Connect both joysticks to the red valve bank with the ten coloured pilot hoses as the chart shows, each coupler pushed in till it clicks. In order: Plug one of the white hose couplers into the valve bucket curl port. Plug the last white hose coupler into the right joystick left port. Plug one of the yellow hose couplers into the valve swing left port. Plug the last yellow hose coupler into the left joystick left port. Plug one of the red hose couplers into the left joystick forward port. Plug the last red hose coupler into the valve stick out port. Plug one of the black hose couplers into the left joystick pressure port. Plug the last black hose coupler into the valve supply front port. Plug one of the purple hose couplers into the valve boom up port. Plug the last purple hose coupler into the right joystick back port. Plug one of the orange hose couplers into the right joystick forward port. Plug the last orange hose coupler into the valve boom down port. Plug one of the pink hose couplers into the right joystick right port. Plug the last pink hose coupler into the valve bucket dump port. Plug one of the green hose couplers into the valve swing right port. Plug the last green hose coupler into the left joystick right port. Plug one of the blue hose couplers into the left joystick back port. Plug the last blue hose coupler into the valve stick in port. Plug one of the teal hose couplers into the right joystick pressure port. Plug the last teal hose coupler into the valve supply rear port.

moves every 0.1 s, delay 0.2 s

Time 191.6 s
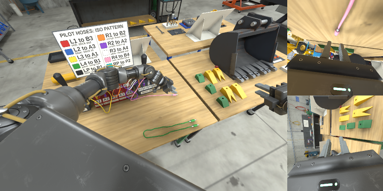C553 R628596337503544590542581459027e654557217 L556658383574567504494501600026e454592348 E525553

L498525497
L499521499501499500500
L499516500
L499512500
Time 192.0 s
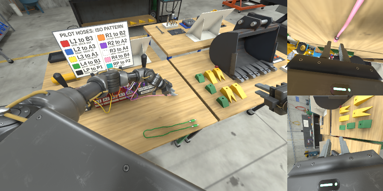C553 R628596337503544590542581459027e654557217 L556664382574567504495501600026e456595346 E525553

hold
hold
hold
L500500500500500500474
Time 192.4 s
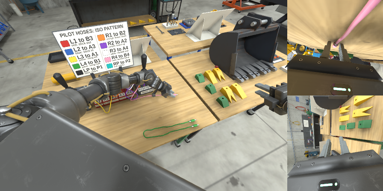C553 R628596337503544590542581459027e654557217 L555669382574567505494500600026e457597344 E525553

hold
hold
hold
hold
hold
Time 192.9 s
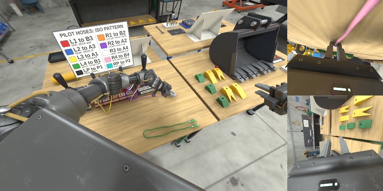C553 R628596337503544590542581459027e654557217 L555669382574567505494500600013e457597344 E525553

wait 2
L500493500
L499486500
L494475500503502502500e484486511
L488468498507505504500e476480514
L477460498515508508500e466472518
L467457496521512511500
